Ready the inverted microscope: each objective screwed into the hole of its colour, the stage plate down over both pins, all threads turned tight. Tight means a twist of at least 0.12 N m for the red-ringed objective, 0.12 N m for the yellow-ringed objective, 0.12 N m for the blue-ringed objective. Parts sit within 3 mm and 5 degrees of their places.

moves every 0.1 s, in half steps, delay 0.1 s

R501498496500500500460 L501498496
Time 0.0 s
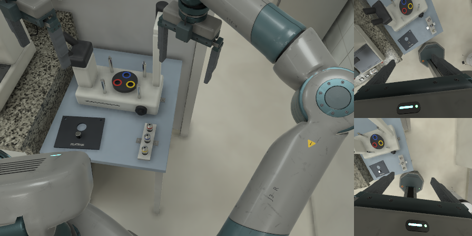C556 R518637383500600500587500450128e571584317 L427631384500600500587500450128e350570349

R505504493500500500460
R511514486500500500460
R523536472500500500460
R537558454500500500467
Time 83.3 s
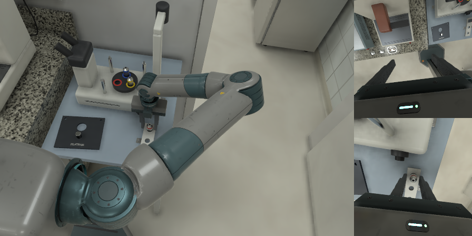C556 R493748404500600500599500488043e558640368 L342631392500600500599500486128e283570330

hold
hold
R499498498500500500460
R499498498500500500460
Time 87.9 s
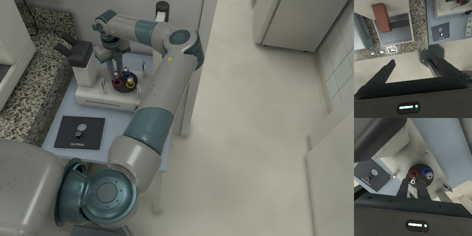C556 R456721449500600500579500561024e518631394 L342631392500600500599500486128e283570330

R501528498
R501516498
R501512496501508502500
R501506498500546500500
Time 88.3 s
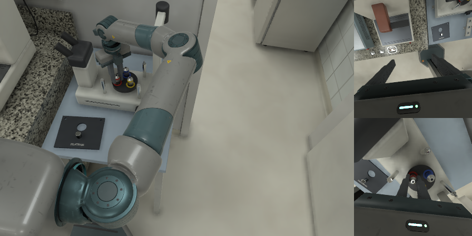C556 R456727449500600500579500561024e517634395 L342631392500600500599500486128e283570330

R501502498500590500500e492494502
R503500497500624500500
R503500497500640500500
R503500497500644500500e492490502
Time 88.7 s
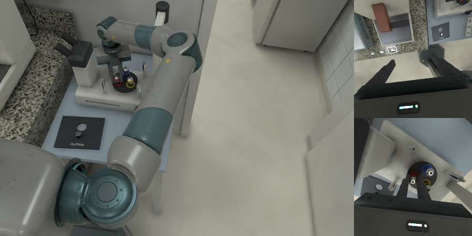C556 R456728449500600500596500527024e517633395 L342631391500600500599500486128e283570330

R503500497500646500500
R503500497500646500500e488486503
R503500497500648500500
R503500497500648500500
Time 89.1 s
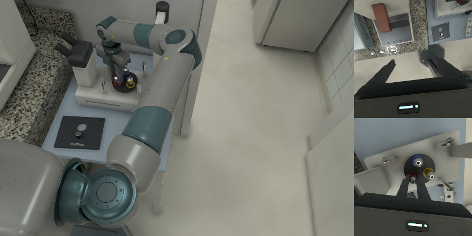C556 R456728449500600500586500449024e516631395 L342631392500600500599500486128e283570330

R503500497500646500500e486486504
R503500497500646500500
R503500497500646500500
R503500497500646500500e486480502
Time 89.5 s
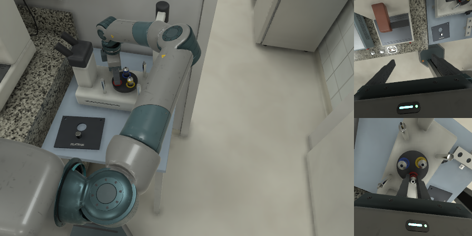C556 R456728449500600500521500402024e514628395 L342631392500600500599500486128e283570330

R503500497500646500500
R503500497500646500500
R503500497500648500500
R503500497500648500500e480476501
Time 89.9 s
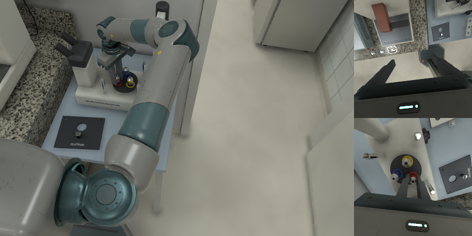C556 R456728449500600500443500418024e512625395 L342631392500600500599500486128e283570330

R503500497500646500500
R503500497500646500500
R503500497500646500500
R503500497500648500500
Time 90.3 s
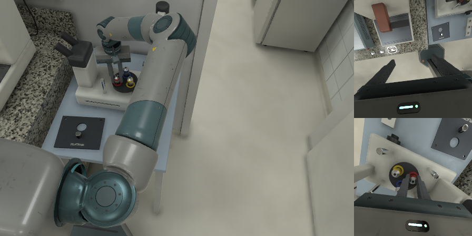C556 R456728449500600500401500485024e510620395 L342631392500600500599500486128e283570330

R503500497500646500500e469472502
R503498497500646500500
R503496497500646500500
R503494497500648500500
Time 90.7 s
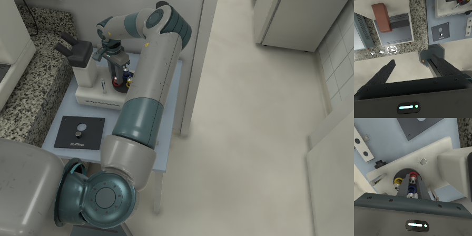C556 R456728449500600500429500570024e506615395 L342631392500600500599500486128e283570330

R503494497500648500500
R503492497500646500500
R503490497500638500500
R503490497500600500500
